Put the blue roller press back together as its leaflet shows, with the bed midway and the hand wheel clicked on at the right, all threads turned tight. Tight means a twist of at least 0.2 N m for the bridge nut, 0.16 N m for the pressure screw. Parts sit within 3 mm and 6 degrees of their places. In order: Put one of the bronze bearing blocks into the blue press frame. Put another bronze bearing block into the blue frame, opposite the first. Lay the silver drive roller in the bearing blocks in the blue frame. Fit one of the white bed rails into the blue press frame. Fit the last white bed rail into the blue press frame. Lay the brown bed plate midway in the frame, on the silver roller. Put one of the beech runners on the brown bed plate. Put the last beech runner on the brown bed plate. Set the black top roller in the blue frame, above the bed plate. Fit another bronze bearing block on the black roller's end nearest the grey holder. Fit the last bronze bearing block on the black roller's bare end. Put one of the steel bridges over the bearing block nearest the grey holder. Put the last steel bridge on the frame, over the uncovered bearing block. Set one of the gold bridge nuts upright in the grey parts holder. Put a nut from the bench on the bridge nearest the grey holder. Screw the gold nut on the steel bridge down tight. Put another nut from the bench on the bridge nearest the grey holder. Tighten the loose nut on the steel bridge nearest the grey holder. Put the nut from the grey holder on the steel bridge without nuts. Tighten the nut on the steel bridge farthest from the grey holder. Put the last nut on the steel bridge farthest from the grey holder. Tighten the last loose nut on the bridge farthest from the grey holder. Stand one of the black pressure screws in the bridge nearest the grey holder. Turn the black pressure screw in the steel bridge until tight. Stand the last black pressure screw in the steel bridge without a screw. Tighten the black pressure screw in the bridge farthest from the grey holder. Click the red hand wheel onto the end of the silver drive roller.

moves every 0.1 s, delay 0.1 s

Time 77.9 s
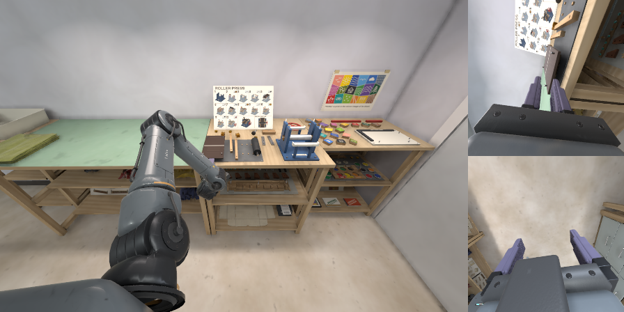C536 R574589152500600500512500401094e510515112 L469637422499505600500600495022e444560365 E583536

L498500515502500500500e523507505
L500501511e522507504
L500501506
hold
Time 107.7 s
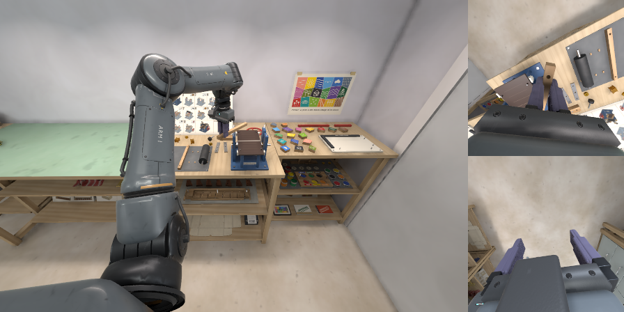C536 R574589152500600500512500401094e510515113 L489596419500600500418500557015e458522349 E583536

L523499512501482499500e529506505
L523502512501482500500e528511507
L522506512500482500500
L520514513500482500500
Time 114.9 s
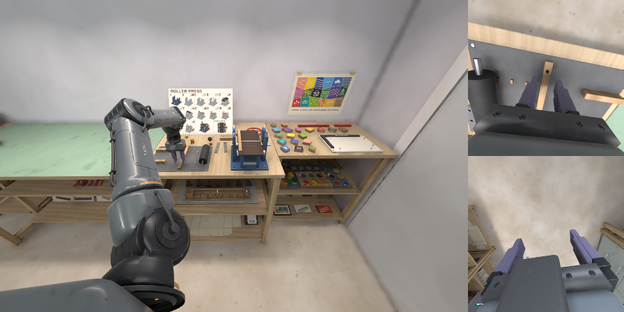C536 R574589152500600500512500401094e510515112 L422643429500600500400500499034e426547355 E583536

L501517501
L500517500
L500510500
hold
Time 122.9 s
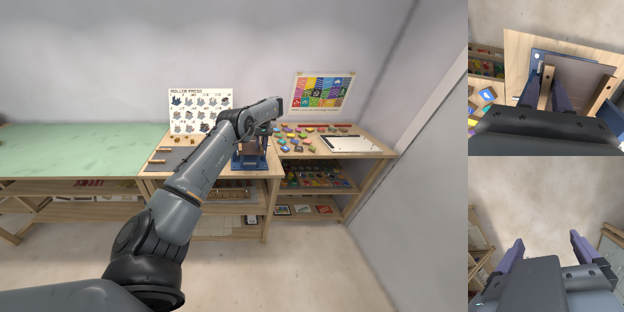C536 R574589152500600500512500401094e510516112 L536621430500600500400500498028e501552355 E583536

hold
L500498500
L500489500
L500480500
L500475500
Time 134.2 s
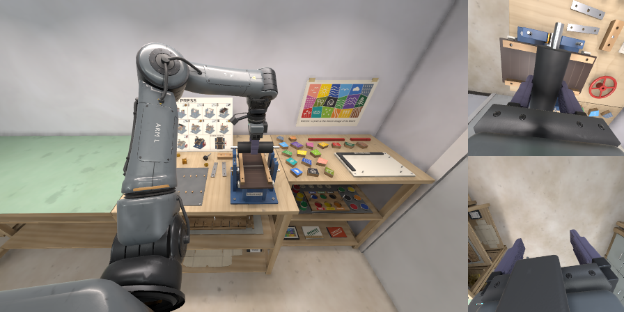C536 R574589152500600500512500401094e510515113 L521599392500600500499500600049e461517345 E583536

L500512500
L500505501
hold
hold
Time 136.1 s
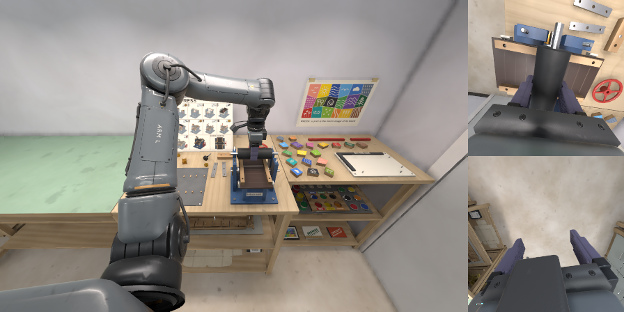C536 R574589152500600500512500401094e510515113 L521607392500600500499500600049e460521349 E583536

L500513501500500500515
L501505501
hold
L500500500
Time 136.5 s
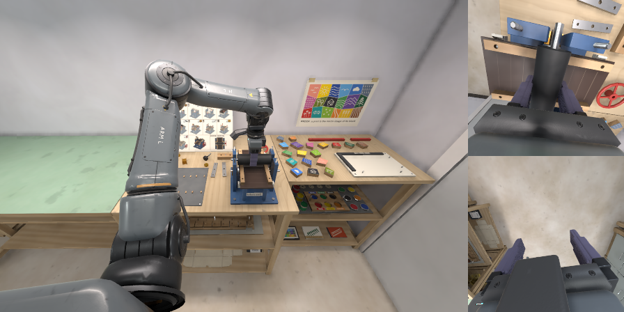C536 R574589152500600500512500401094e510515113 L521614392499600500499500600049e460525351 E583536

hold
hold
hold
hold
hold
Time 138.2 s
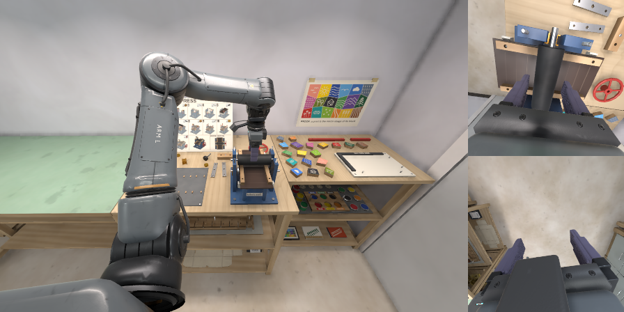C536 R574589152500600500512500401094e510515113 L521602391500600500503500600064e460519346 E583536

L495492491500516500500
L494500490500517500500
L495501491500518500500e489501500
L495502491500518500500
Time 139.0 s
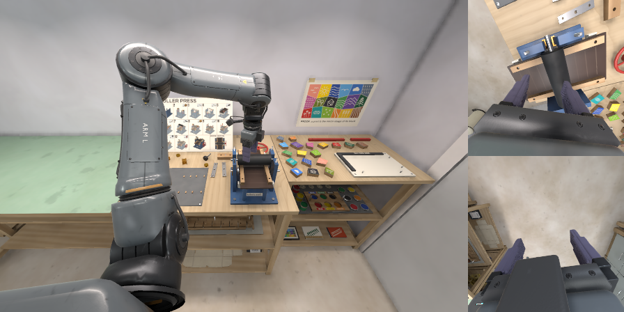C536 R574589152500600500512500401094e510515113 L516601383500600500551500586064e453516343 E583536

L495503491500518500500e492500498
L495503491500518500500e491502501
L494503490499517500500e490506504
L494503490499517500500e491504501
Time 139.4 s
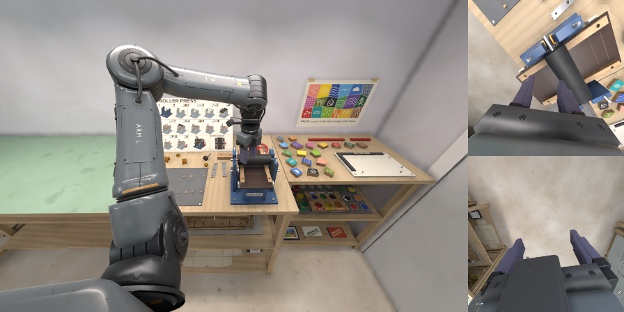C536 R574589152500600500512500401094e510515113 L514602379500600500573500569039e448517343 E583536

L495503491500518500500e493500497
L495503491501518500500
L495503490500518500500
L495504490500518500500e492503501
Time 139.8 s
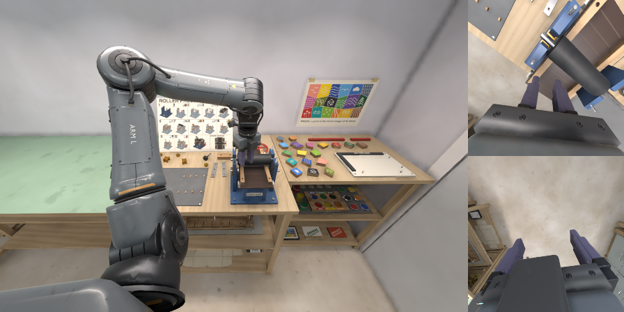C536 R574588152500600500512500401094e510515113 L511603375500600501589499546029e444518343 E583536

L495504491500518500500e490508505
L495505492500518500500e492506503
L495506492500518500500
L496509493500517500500
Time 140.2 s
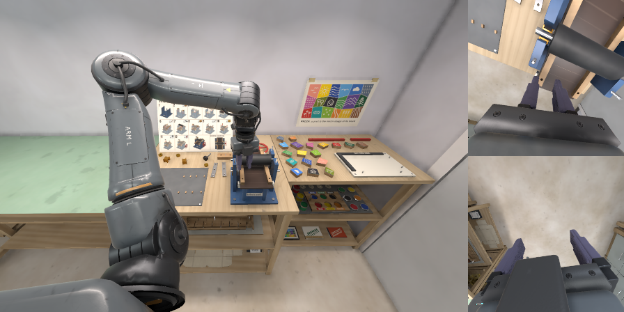C536 R574589152500600500512500401094e510515113 L509606371500600500598500520029e441520343 E583536

L498512496500514500500
L499515498500509500500
L499517499500505500500
L500517500
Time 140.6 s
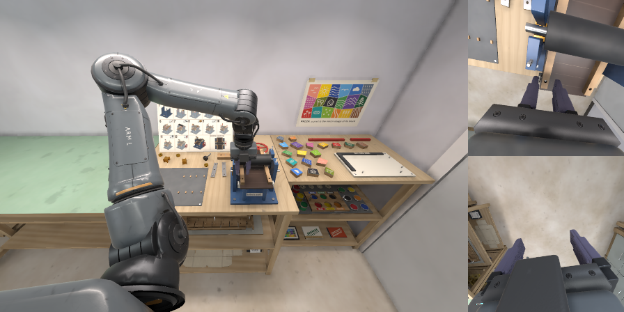C536 R574589152500600500512500401094e510515113 L508612369500600500600500501029e439521344 E583536

L500516500
L500516500
L500515500
L500509500
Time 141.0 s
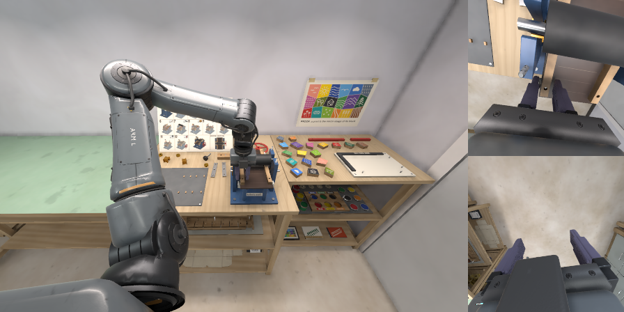C536 R574589152500600500512500401094e510515113 L508619369501600500600499500029e440524347 E583536

hold
hold
L500500500500500500470
hold
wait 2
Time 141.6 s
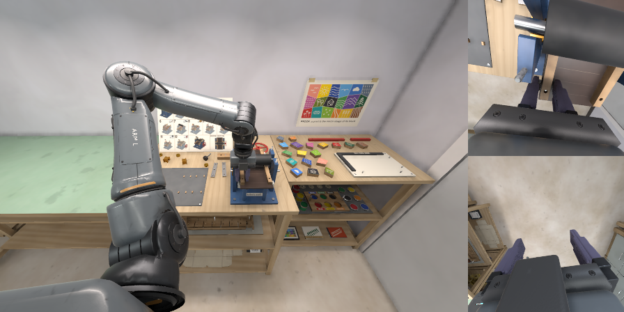C536 R574589152500600500512500401094e510515113 L508620369500600500600499501029e440525348 E583536

hold
hold
hold
L500500499
L500500497
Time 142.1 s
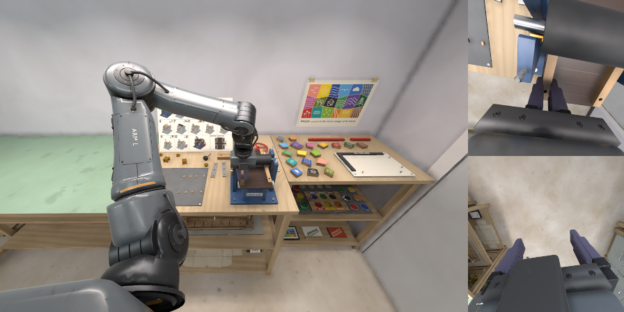C536 R574589152500600500512500401094e510515113 L508620369501600500600499501015e440525348 E583536

hold
L500500497500500500513
hold
hold
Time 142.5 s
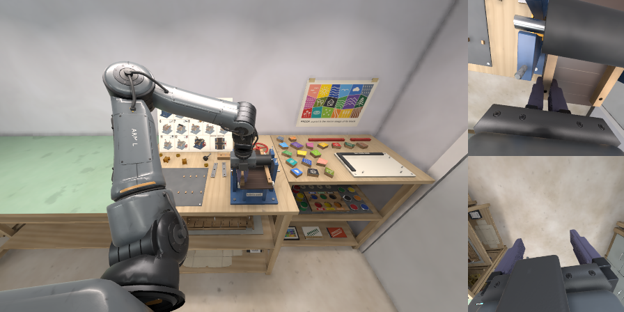C536 R574589152500600500512500401094e510515113 L508620368501600500600499501015e440525348 E583536

hold
hold
hold
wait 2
L500488500
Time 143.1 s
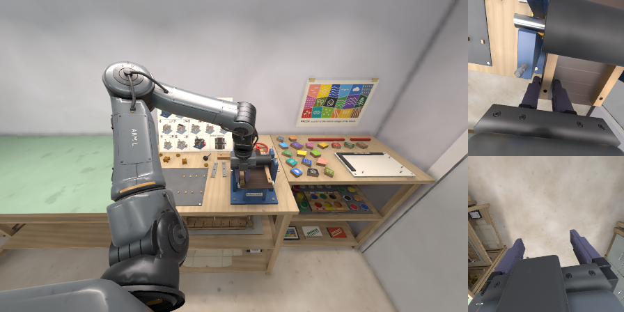C536 R574589152500600500512500401094e510515113 L508620368501600500600499501028e440525348 E583536

L500476500
L499466501
L498461501500501501500
L491462505499503501500
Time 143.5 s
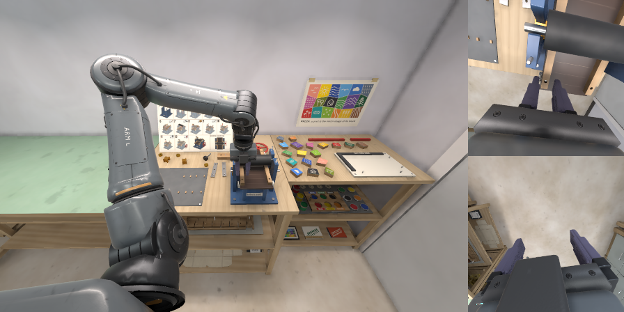C536 R574589152500600500512500401094e510515113 L508609368500600501600500501028e439521344 E583536

L483467511499506500500
L473475519500510500500e485495488
L464484524500514500500e483499490
L460491526500517500500e485497487
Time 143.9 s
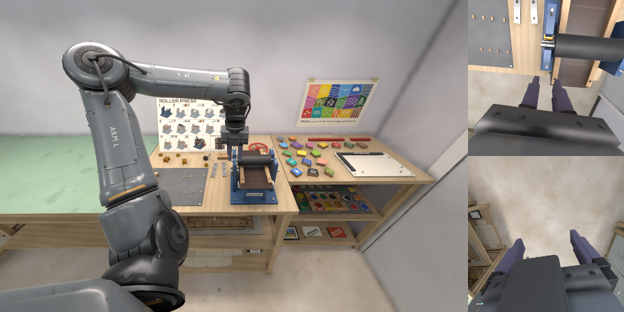C536 R574589152500600500512500401094e510515112 L499596375500600500599500488028e435516337 E583536

L459495526500518500500
L460497526500518501500
L460499526501518501500e492501496
L460502526501518500500e490506501
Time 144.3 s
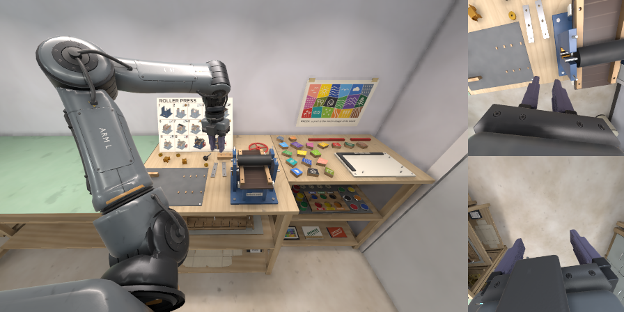C536 R574589152500600500512500401094e510515113 L481593386500600500592500462028e429514331 E583536

L460504526500518500500e493505501
L460506527500518501500e498503502
L460507527500518501500
L460509526500518500500
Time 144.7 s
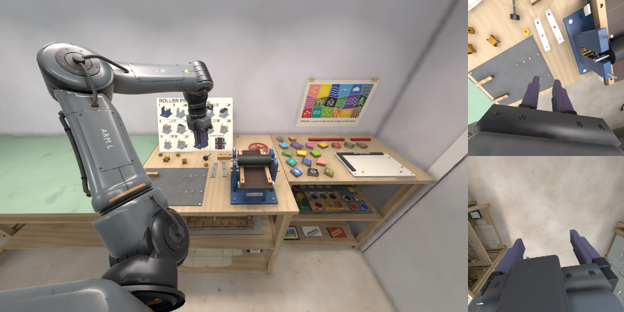C536 R574589152500600500512500401094e510515112 L463595398500600499579500438028e426516332 E583536

L461512525501518500528
L461514525501518500500
L462515525500518500500
L462516525501518501500
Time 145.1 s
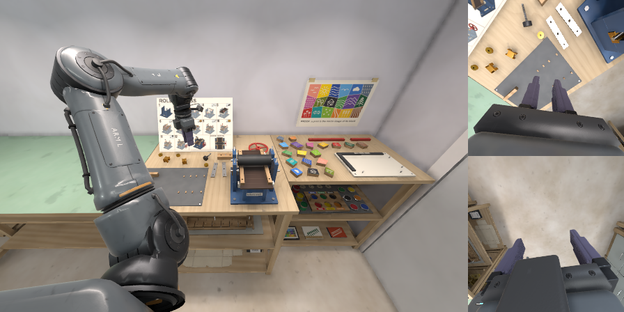C536 R574589152500600500512500401094e510515113 L445601409501600499559499419028e427518335 E583536

L463518525501518501500
L463519524500518500500
L464520524500518500500
L464522524501518500500
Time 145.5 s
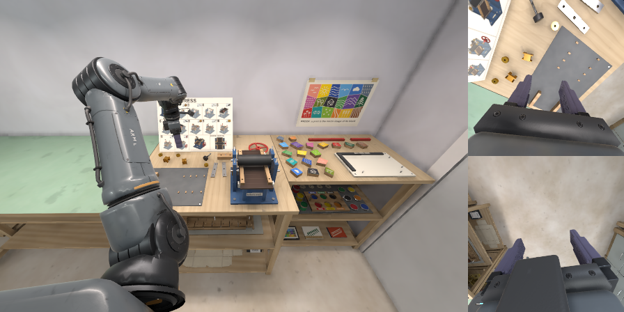C536 R574589152500600500512500401094e510515113 L429609420500600499534499406056e431523342 E583536

L465524523501518500500
L466525523501518500500
L466527523501518500500
L467530522500517500500
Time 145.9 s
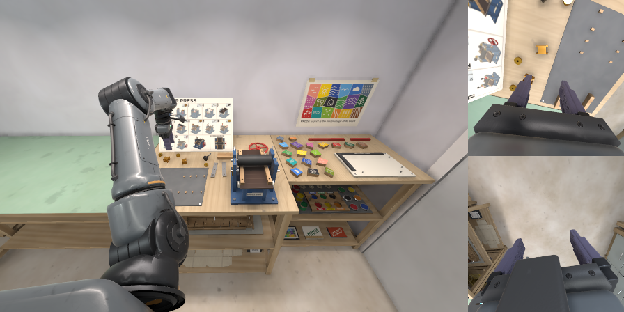C536 R574589152500600500512500401094e510515112 L411621432500600500504500400056e433537353 E583536

L468533521500515500500
L473536518501511500500
L480536514501507501500
L490531508
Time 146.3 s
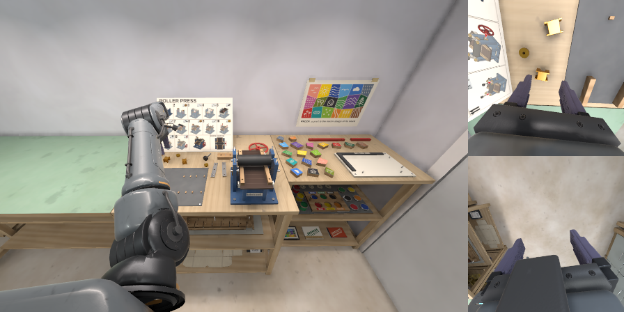C536 R574589152500600500512500401094e510515112 L399633439500600499487499401056e432552360 E583536

L498522504501501500500
L500512502
hold
hold
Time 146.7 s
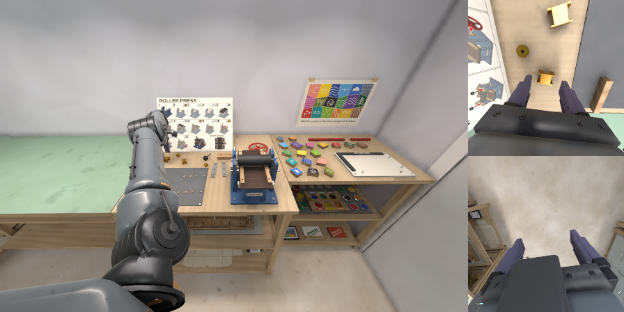C536 R574589152500600500512500401094e510515113 L398641441500600500485500401056e431562362 E583536

hold
hold
L500505500
L500511500
L500513500
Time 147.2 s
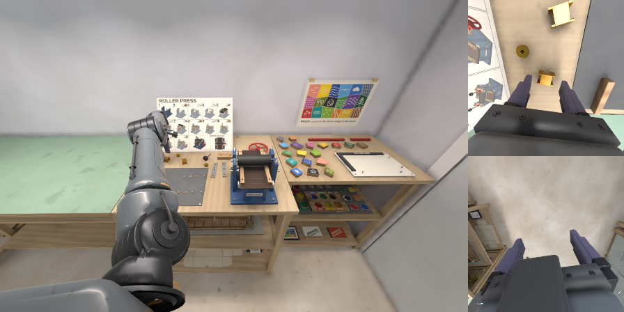C536 R574589152500600500512500401094e510515113 L398643441500600500485500401056e431562362 E583536

L500511500500499500500
L500506500
L500502500
hold
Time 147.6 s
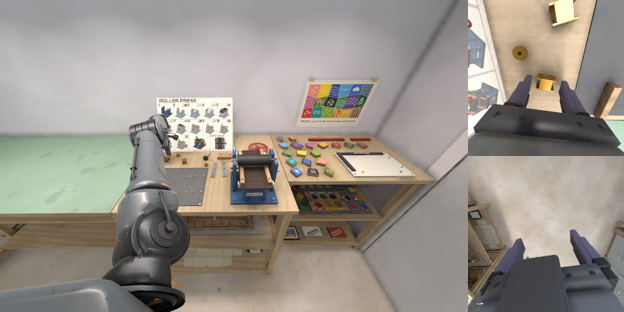C536 R574589152500600500512500401094e510515113 L398647441500600500486500401056e431565362 E583536

L500500500500500500460
L500500500500500500460
L500500500500500500460
hold
L500500500500500500460
hold
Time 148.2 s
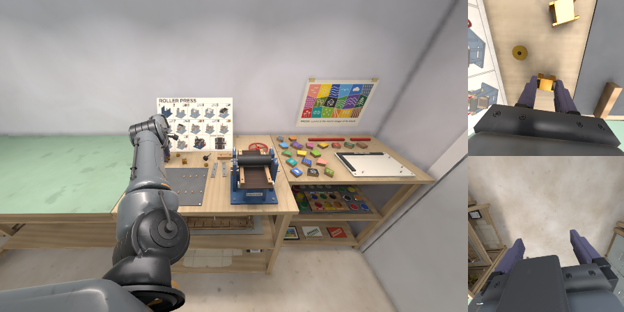C536 R574589152500600500512500401094e510515113 L398647441500600500486500401035e431565362 E583536

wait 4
L500489500
L502478499
L511471495
L524470489e504460491
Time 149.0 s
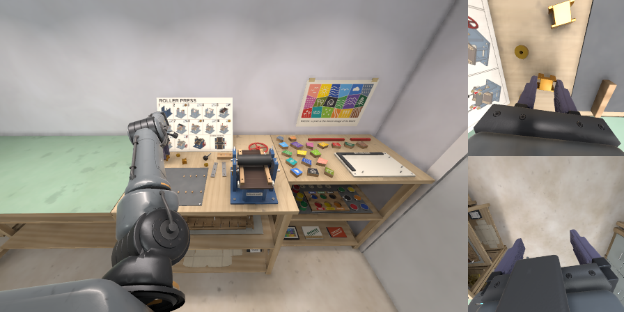C536 R574589152500600500512500401094e510515113 L398642440500600500486500401035e431561362 E583536

L534470484500499500500
L541473481499498499500
L545476479499498499500
L546479478499498500500
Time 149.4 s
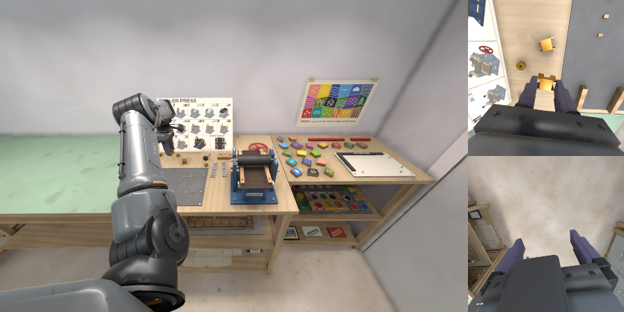C536 R574589152500600500512500401094e510515113 L412629434500600500487500401035e432542356 E583536

L546481478499498500500
L546482478499497499500
L546482478500497499500
L546482478500498499500
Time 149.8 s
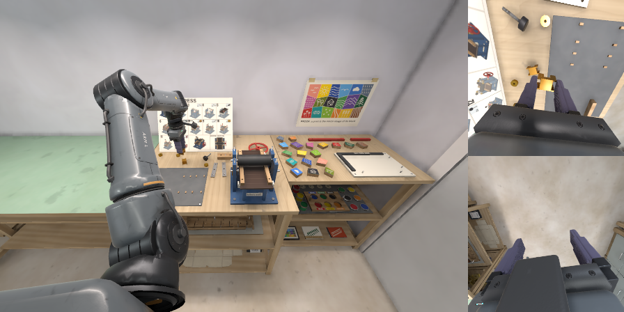C536 R574589152500600500512500401094e510515113 L435620423499600500491500400035e434525345 E583536

L546483478499498499500e501486488
L546483478499497500500
L545482478
L546481478500498499500e501493493
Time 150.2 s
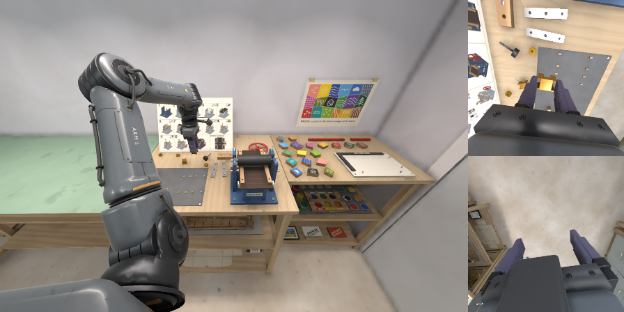C536 R574589152500600500512500401094e510515113 L453613415499600500494500400035e435520341 E583536

L545482479500497499500e495502500
L545481479e498504504
L545481479499498500500
L545482479499498500500
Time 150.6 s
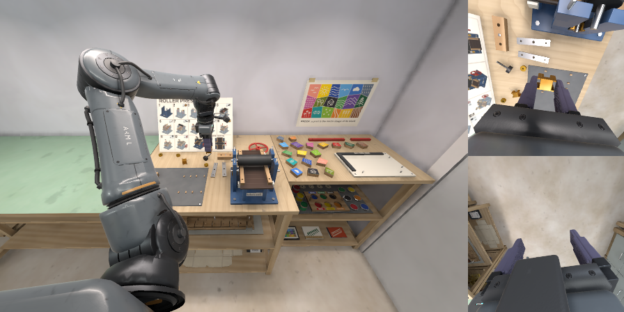C536 R574589152500600500512500401094e510515113 L473604405500600501497501400035e434519340 E583536

L545483479500498499500
L543485479500498499500
L536490483
L528496487
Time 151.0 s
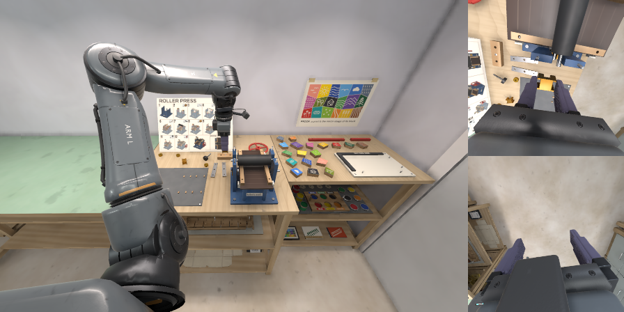C536 R574589152500600500512500401094e510515113 L494596394500600500501500400035e442516340 E583536

L516505493
L506511497
L501508500
hold
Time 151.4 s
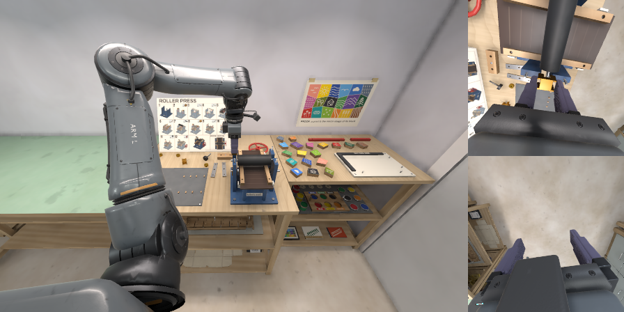C536 R574589152500600500512500401094e510515113 L500598392500600500500500400035e444517341 E583536

L500500500
hold
hold
hold
L515496494
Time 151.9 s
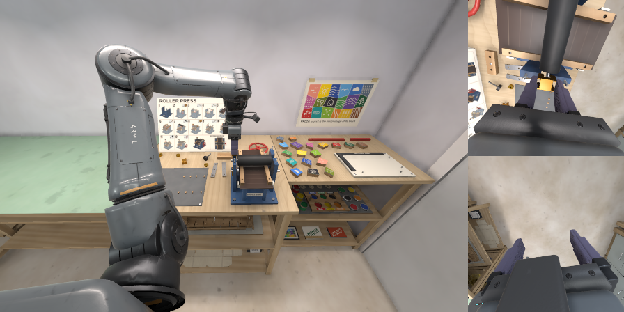C536 R574589152500600500512500401094e510515113 L500599392500600500500500400035e443517342 E583536

L530494486
L532497477
L526501471
L520505472
